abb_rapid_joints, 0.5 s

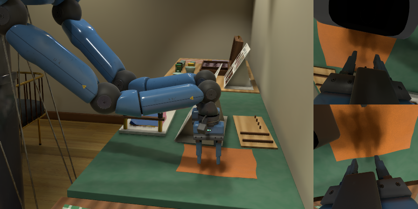R joints -14 42 58 -1 -97 -76, 665 -72 852, 5 0 -100, 100 0 5, 50. L joints -16 40 64 -1 -100 -74, 652 57 862, 7 0 -100, -100 0 -7, 50. Torso joints 635. Base. Camera 684 -1232 1338, -16 95 -26, 99 17 2
T_ROB_R: MoveAbsJ [-14.1,42.4,57.7,-0.8,-97.4,-75.9], vmax, fine, tool0;
T_ROB_R: g_MoveTo 49.9;
T_ROB_L: MoveAbsJ [-16.1,39.9,64.1,-1.4,-99.9,-74.4], vmax, fine, tool0;
T_ROB_L: g_MoveTo 50.0;
Set_torso [634.7];
Set_base [0.0,0.0,0.0];

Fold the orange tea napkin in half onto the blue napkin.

T_ROB_R: MoveAbsJ [-13.4,54.6,28.3,0.1,-82.7,-76.5], vmax, fine, tool0;
T_ROB_L: MoveAbsJ [-14.5,51.6,38.0,0.2,-89.5,-75.7], vmax, fine, tool0;
Set_base [0.0,-0.1,0.0];
